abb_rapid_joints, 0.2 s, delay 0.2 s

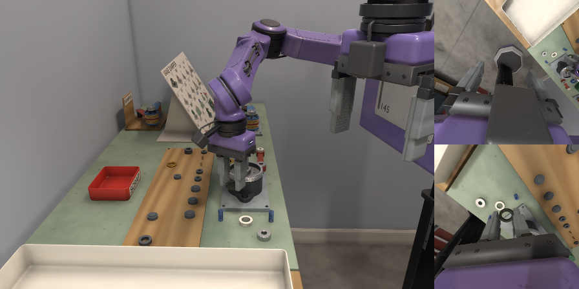R joints 103 19 74 89 -48 -95 -132, 500 -21 108, -2 -1 -100, 73 -68 -1, 31. L joints 152 67 61 118 73 134 -159, 374 282 333, 0 1 -100, 38 -92 0, 94. Torso joints 776. Base. Camera 616 648 500, -11 -91 -41, -99 14 -3
T_ROB_R: MoveAbsJ [102.7,18.5,73.7,88.7,-48.3,-94.7,-131.6], vmax, fine, tool0;
T_ROB_R: g_MoveTo 30.7;
T_ROB_L: MoveAbsJ [152.2,67.4,60.5,117.7,73.0,134.2,-158.5], vmax, fine, tool0;
T_ROB_L: g_MoveTo 94.0;
Set_torso [775.8];
Set_base [0.0,0.0,0.0];

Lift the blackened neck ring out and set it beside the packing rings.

T_ROB_R: MoveAbsJ [91.2,7.0,70.8,74.1,-58.3,-85.7,-136.6], vmax, fine, tool0;
T_ROB_R: g_MoveTo 21.1;
T_ROB_L: MoveAbsJ [152.0,67.5,60.6,117.9,73.1,134.0,-158.2], vmax, fine, tool0;
Set_torso [777.1];
